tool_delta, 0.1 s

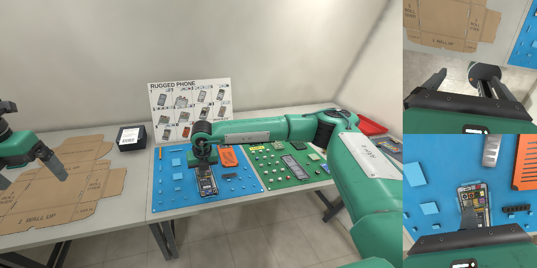R 3 528 402, 0 100 1, 98 0 20, 0. L -390 313 223, 0 100 0, 98 0 19, 110. Base. Camera 549, 0 62 78, 100 0 0

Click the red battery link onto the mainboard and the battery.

R500500504500500500501 L501500500 B500500500
